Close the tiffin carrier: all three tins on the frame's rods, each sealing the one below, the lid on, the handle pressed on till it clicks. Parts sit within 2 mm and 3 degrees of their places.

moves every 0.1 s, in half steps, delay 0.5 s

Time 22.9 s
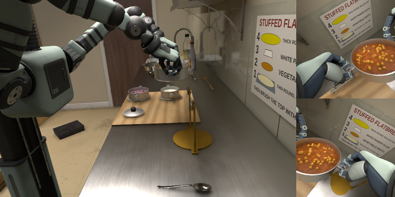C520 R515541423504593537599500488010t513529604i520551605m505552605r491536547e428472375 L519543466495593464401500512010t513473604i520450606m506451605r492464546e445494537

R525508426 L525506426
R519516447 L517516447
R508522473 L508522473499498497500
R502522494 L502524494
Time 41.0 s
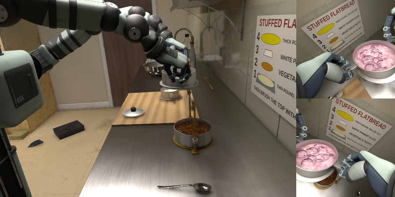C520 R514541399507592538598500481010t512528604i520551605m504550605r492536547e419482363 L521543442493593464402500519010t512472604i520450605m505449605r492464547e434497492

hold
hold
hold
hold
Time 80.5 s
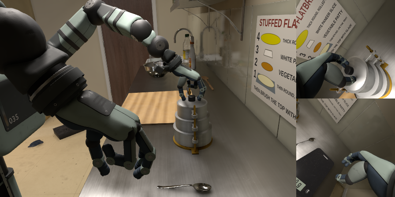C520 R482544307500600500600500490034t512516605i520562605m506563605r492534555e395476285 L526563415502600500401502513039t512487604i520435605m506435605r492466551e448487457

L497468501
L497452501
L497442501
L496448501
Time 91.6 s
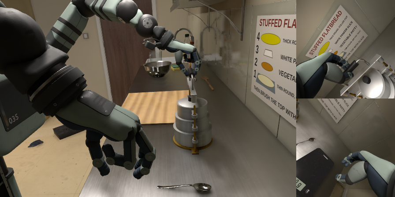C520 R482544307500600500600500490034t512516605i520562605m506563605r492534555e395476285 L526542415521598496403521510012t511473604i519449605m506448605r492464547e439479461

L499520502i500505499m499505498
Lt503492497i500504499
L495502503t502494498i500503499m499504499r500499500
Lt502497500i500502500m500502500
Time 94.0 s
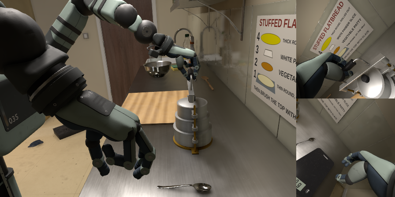C520 R482544307500600500600500490034t512516605i520562605m506563605r492534555e395476285 L526544415522597506403523495003t513469605i520454605m505454605r492466554e441477452

L497502501503492499500
L497506501503494499500
L497506501
hold
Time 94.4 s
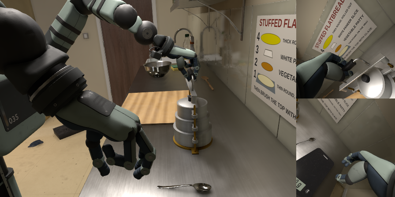C520 R482544307500600500600500490034t512516605i520562605m506563605r492534555e395476285 L526545415523597509403524489003t513469605i520454605m505454605r492466554e441477447

hold
hold
hold
L497494503
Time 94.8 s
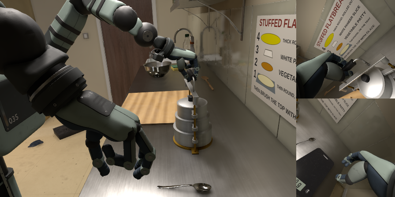C520 R482544307500600500600500490034t512516605i520562605m506563605r492534555e395476285 L526546414523597512404524485003t513469605i520454605m505454605r492466554e442477444

L497492501500502500500
L499492502498504499500
L499496502498506499500
L499498504497506501500
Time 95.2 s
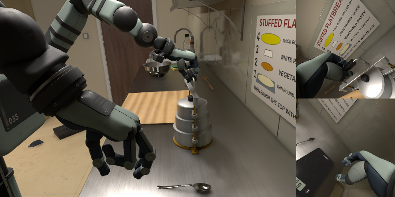C520 R482544307500600500600500490034t512516605i520562605m506563605r492534555e395476285 L526546415523597512404524485003t513469605i520454605m505454605r492466554e442477444

L499498504497506501500
L499498502498506499500
L499500502498506499500
L499502502498506499500
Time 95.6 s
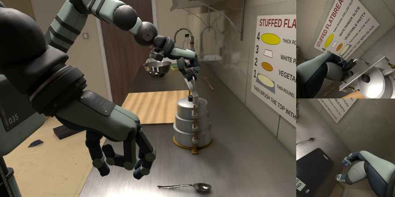C520 R482544307500600500600500490034t512516605i520562605m506563605r492534555e395476285 L526545414523597510404524487003t513469605i520454605m505454605r492466554e442477446

L499502502
L499502504500502500500
hold
hold
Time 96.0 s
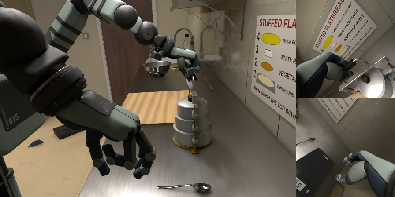C520 R482544307500600500600500490034t512516605i520562605m506563605r492534555e395476285 L527545415523597508403524491003t513469605i520454605m505454605r492466554e441477448

hold
hold
hold
hold
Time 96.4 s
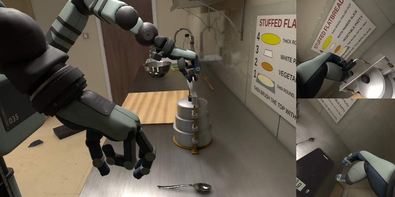C520 R482544307500600500600500490034t512516605i520562605m506563605r492534555e395476285 L527546415523597507403524493003t513469605i520454605m505454605r492466554e441478449

L498500499
L498502499
L500504500
L499506502
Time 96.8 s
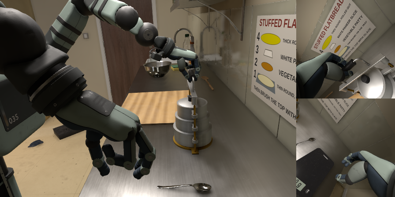C520 R482544307500600500600500490034t512516605i520562605m506563605r492534555e395476285 L527546415523597507403524493003t513469605i520454605m505454605r492466554e441478449

L497506501
L497506503
L497506501e509510505
L497506501
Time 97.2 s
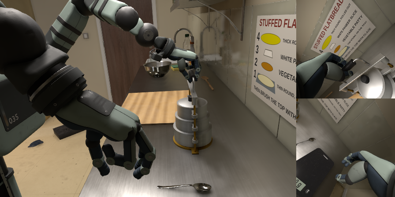C520 R482544307500600500600500490034t512516605i520562605m506563605r492534555e395476285 L527546414523597507403524493003t513469605i520454605m505454605r492466554e442478449

hold
hold
hold
L496502501
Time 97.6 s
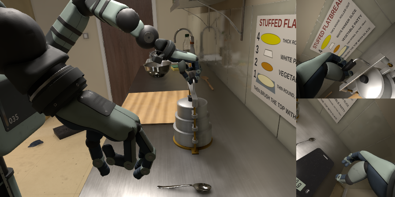C520 R482544307500600500600500490034t512516605i520562605m506563605r492534555e395476285 L527548415523597507403524493003t513469605i520454605m505454605r492466554e443479450

L495506503
L495510503
L493512502
L493514502
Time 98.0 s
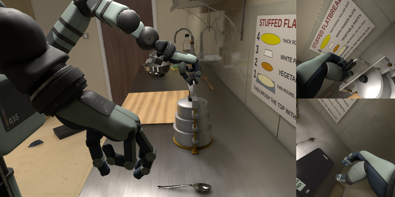C520 R482544307500600500600500490034t512516605i520562605m506563605r492534555e395476285 L527549415523597507403524493003t513469605i520454605m505454605r492466554e443479450

L495512503
L497506501
hold
hold
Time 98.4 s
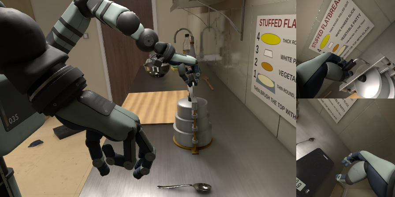C520 R482544307500600500600500490034t512516605i520562605m506563605r492534555e395476285 L527551415523597507403524493003t513469605i520454605m505454605r492466554e444480450

Lt500502500i500497500m500497500
Lt500499500i500501500m500501500
Lt500501500i500497500m500497500
Lt500502500r500500502
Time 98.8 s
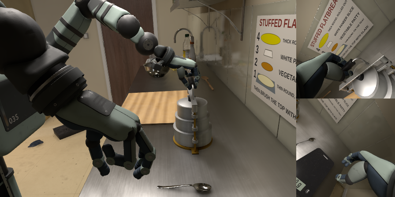C520 R482544307500600500600500490034t512516605i520562605m506563605r492534555e395476285 L526553415523597507403524493004t513469604i520453605m505453605r492466554e444480450

Lt500506500i500494500m500494500
Lt500509500i500492500m500492500
Lt500509500i500491500m500491500
Li500494500m500494500
hold
L497498501500502500500t500501500
L497496503497508503500
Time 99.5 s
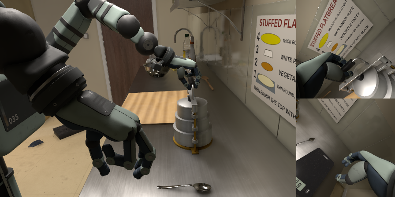C520 R482544307500600500600500490034t512516605i520562605m506563605r492534555e395476285 L526553415523597507403524493011t513473604i520449605m505449605r492466556e444480450

L497494503494516505500
L496490505494522506500
L496484505493522508500
L495478503496518507500
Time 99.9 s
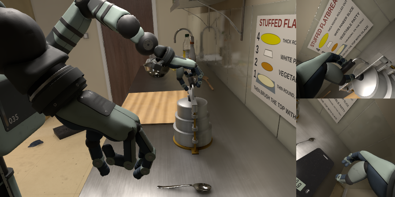C520 R482544307500600500600500490034t512516605i520562605m506563605r492534555e395476285 L526553415523597507403524493026t513480604i520441605m505441605r492466556e444480450

L496478501497512503500
L496482501
L496490501
L496494501
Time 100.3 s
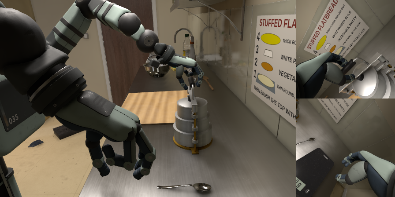C520 R482544307500600500600500490034t512516605i520562605m506563605r492534555e395476285 L526551415520598501402520504026t513480604i520441605m505441605r492466556e442481458

hold
hold
hold
Lt500496500i500503500m500503500
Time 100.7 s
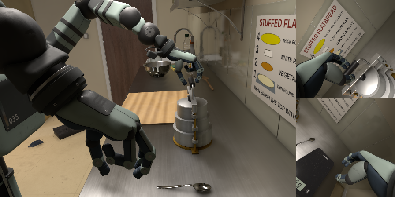C520 R482544307500600500600500490034t512516605i520562605m506563605r492534555e395476285 L526547415518598498402518511026t513480604i520441605m505441605r492466556e441480460

Lt500493500i500506500m500506500
Lt500495500i500509500m500509500
Lt500496500i500504500m500505500
Lt500496500i500499500m500499500
Lt500496500
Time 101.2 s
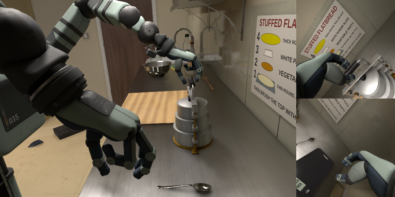C520 R482544307500600500600500490034t512516605i520562605m506563605r492534555e395476285 L525547415517598498402518510025t513479604i520442605m505442605r492466556e441480460

Lt502484494i499510497m500510496r500500499
Lt504468483i497521492m499520490r500500497
Lt507459471i496527487m498526485
Lt506463475i496523489m498522487r500500498
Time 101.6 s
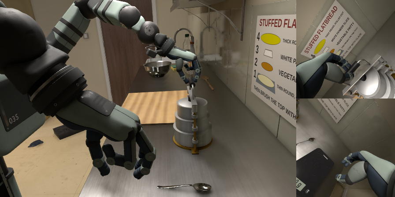C520 R482544307500600500600500490034t512516605i520562605m506563605r492534555e395476285 L526547415518598498402518510014t513474605i520447605m505447606r492466556e441480460

L499510504t505468480i497518492m499519490r500500498
L499520504t504481488m499508497r500500498
L499526502t504481487i497515493r500500498
L497532501t499514506i500494503m501487508r500501504
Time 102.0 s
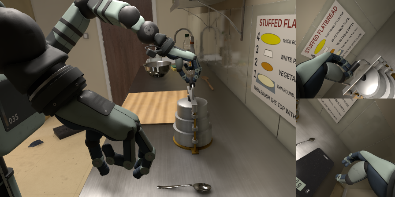C520 R481544307500600500600500490034t512516605i520562605m506563605r492534555e395476285 L526546415518598498402518510004t513467603i519452604m505450605r492466553e440480460

L496534501t499514506i500493504
L497534503i501492504
L506502500500500500500i501493503
Li501492503
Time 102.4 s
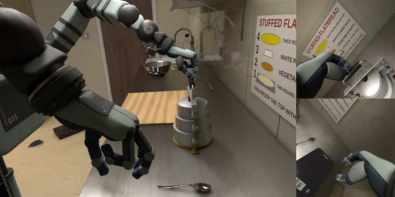C520 R481544307500600500600500490034t512516605i520562605m506563605r492534555e395476285 L526545415519598497402519510000t514456598i520457602m504465597r492466551e440480460

Li501496501m500494503
Li500502499m500498501
hold
L497502503t501502500i500499499m500497499
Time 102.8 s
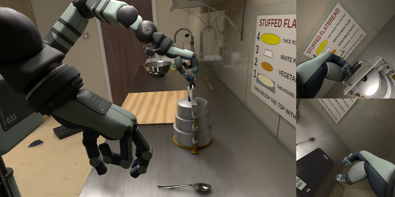C520 R481544307500600500600500490034t512516605i520562605m506563605r492534555e395476285 L526545415520598497403520510005t513469604i520450606m505454604r492467555e440480460

Lt501507500i500495499m500494499
Lt500511500i500492500m500492500
Lt500511500i500494500
L496498501500500500500t500505500
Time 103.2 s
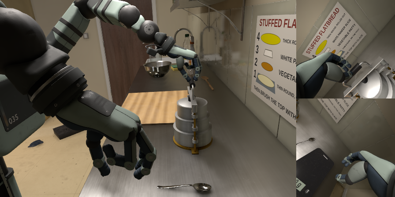C520 R481544307500600500600500490034t512516605i520562605m506563605r492534555e395476285 L526546414520598497403520510007t512470604i520450606m505451606r492467556e440480460

L496496501t500500501
L496502501t500498500
L495514503501500503500t500498500
L494522505503500505500
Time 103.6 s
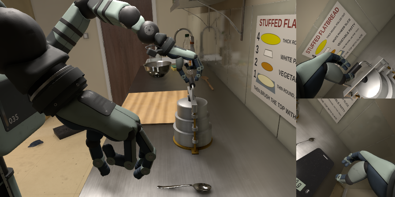C520 R482544307500600500600500490034t512516605i520562605m506563605r492534555e395476285 L526546415520598497402520510026t513481604i520443605m505443605r492467556e440480460

L497518503
L497510501501500503500
L496504501
hold
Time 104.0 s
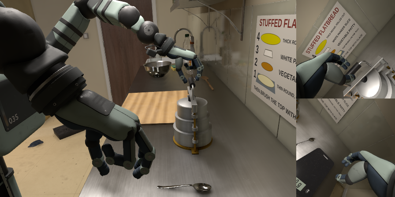C520 R482544307500600500600500490034t512516605i520562605m506563605r492534555e395476285 L526547415519598497402519510025t513480605i520442605m505442605r492467556e441480460

hold
hold
L499506502
L499514502
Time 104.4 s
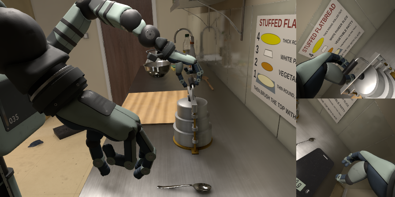C520 R482544307500600500600500490034t512516605i520562605m506563605r492534555e395476285 L526550415517599499402517510024t513479605i520442605m505442605r492467556e442481459

L500516500
L500512500
hold
hold
hold
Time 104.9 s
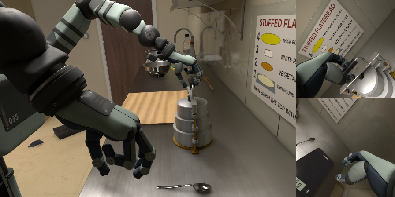C520 R482544307500600500600500490034t512516605i520562605m506563605r492534555e395476285 L526551415517599499402517510024t513479605i520442605m505442605r492467556e442482459

Lt500496500i500503500m500504500
Lt500495500i500504500m500505500
Lt500495500i500505500m500505500
Lt500496500i500505500m500505500
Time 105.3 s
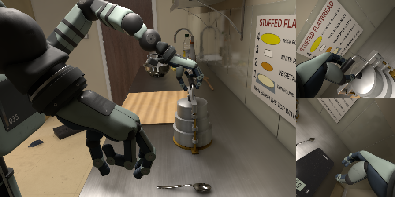C520 R482544307500600500600500490034t512516605i520562605m506563605r492534555e395476285 L526553415517599499402517510024t513479605i520442605m505442605r492467556e443482459

Lt500496500i500505500m500505500
Lt500496500i500505500m500505500
Lt500495500i500505500m500506500
Lt499495500i500505500m500506500
Lt499495500i499500500m500505500
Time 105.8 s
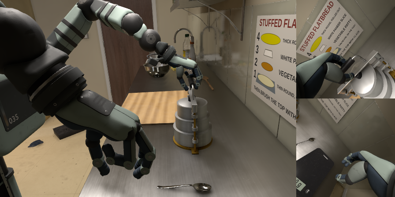C520 R482544307500600500600500490034t512516605i520562605m506563605r492534555e395476285 L526553415517599499402517510013t513474605i520448605m505448605r492467556e443482459

Lt500495500
Lt501495498i499505498m500503498
L497496501t503478489i497515495m499511493r500499498
L497494501t506464475i495523489m498518487r500500497
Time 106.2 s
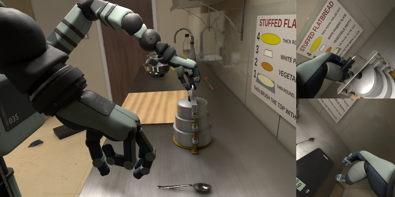C520 R482544307500600500600500490034t512516605i520562605m506563605r492534555e395476285 L526553415517599499402517510004t513469605i521451606m505454606r492467556e443482459

L497490501t507461468i494526485m498521484
L497486501t506464470m499517487r500500498
L496482501t506465472m499515490r500500498
L496480501i494523487r500500498
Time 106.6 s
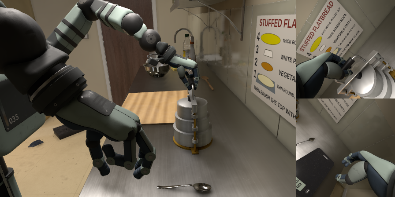C520 R482544307500600500600500490034t512516605i520562605m506563605r492534555e395476285 L526553415517599499402517510000t513465604i520452605m505458605r492467555e443482459

L496478501m499514491r500500498
L496476499
L494474498t507463470m498516487r500500498
L492474498
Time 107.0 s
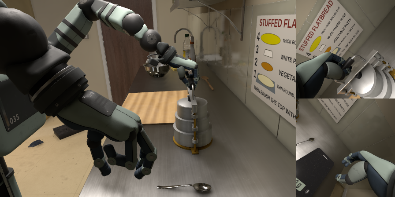C520 R482544307500600500600500490034t512516605i520562605m506563605r492534555e394476285 L526554415516599499402516510000t514461602i520456604m505463601r492466552e443482459

hold
L494470498m498515489r500499499
hold
hold
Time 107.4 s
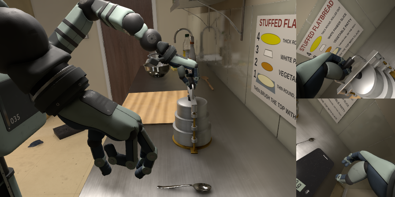C520 R482544307500600500600500490034t512516605i520562605m506563605r492534555e394476285 L526553415516599499402516510000t514461602i520456604m504463602r492466550e442482459

Lt506466472r500499499
hold
hold
hold
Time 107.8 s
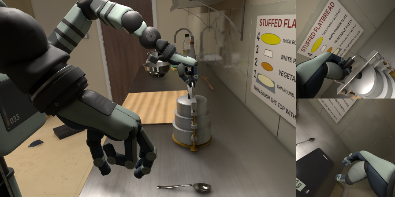C520 R482544307500600500600500490034t512516605i520562605m506563605r492534555e394476285 L527548415518598498402518510000t514460601i520455605m505463601r492466548e441480459

hold
hold
hold
hold
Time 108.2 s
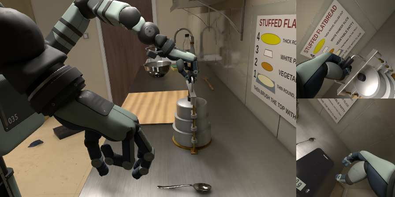C520 R482544307500600500600500490034t512516605i520562605m506563605r492534555e395476285 L526548415517599498402517510000t514459601i520455605m505463601r492464548e441480459

hold
hold
hold
L495494503501500498500
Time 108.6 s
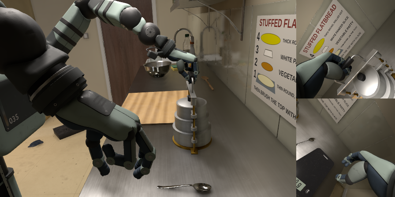C520 R481544307500600500600500490034t512516605i520562605m506563605r492534555e395476285 L526548415517599499402517510000t514459601i520455605m505464601r492464548e441480459

L495490503501500496500
L497490503500502492500t506466474i494524486r500499499
L497494503500502492500
L497498503
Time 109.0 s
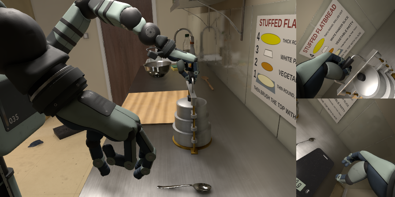C520 R482544307500600500600500490034t512516605i520562605m506563605r492534555e395476285 L526548415517599499402517510000t514459601i520455605m505464601r492464547e441480459

L497506501501500498500
L497510501501500498500
L497510501
L497508501
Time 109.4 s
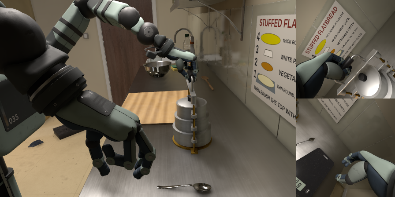C520 R482544307500600500600500490034t512516605i520562605m506563605r492534555e395476285 L526547415521598499403521511000t514460601i520455605m505464601r492463547e440480460

L497512501
L497512501
L497510501
hold
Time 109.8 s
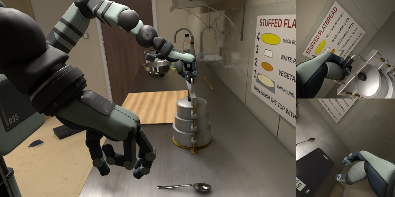C520 R482544307500600500600500490034t512516605i520562605m506563605r492534555e395476285 L526549415522598499403522511000t514460601i520455605m505464601r492463547e440480460

hold
hold
L497502501t502481489i497513494m499508495
L497506501t500499500i500501500m500501500
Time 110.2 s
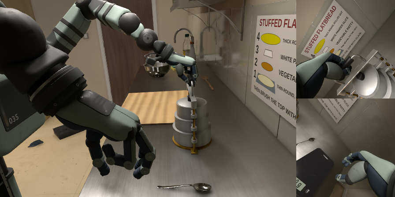C520 R482544307500600500600500490034t512516605i520562605m506563605r492534555e395476285 L526552415522598499403522511000t514460601i520455605m505464601r492463547e441481460

L497506501t500501500i500499500m500499500
L497504501
Li499500499m500500499
Lt499500500i499499500m500499500
Lt499505500i500496500m500494500r500500501
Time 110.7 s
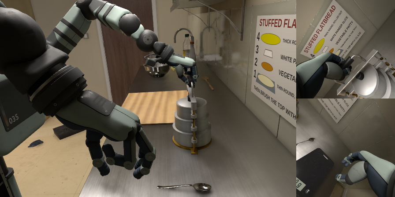C520 R482544307500600500600500490034t512516605i520562605m506563605r492534555e395476285 L526552415522598499403522511000t514461601i520455605m505463601r492463547e442482460

L498494499t498514502i500492500m501483502r500501504
L498486499499500502500t498518502i500490500m500478503r500503505
L496476501499500504500t499513502m500486503r500502506
L494468500499498504500m500495502
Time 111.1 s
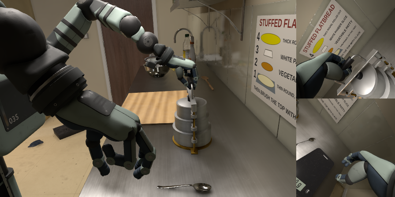C520 R482544307500600500600500490034t512516605i520562605m506563605r492534555e395476285 L526553415522598500403522511000t515462601i520453605m505462601r492463547e442482460

L494466500498498506500t500502501r500500503
L494468500
L496476501497500503500
L497488501r500500501
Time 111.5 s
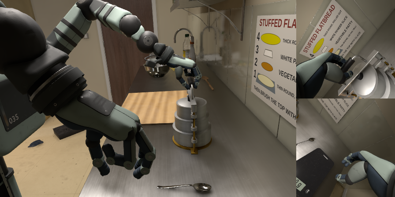C520 R482544307500600500600500490034t512516605i520562605m506563605r492534555e395476285 L526552415521598499403521511020t513476603i520444605m505443604r492465551e441481460

L499494502
L497498501
hold
hold
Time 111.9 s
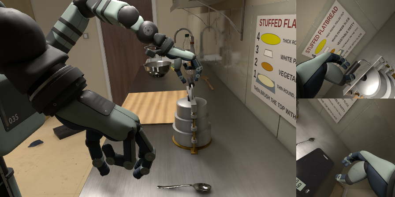C520 R482544307500600500600500490034t512516605i520562605m506563605r492534555e395476285 L525545415518598498402518510026t513480604i520442605m505442605r492466555e439479460

hold
Lt499497500i500502500m500503500
Lt499493500i500506500m500505500
Lt500495500i500509500m500505500
Lt500496500i500504500m500505500
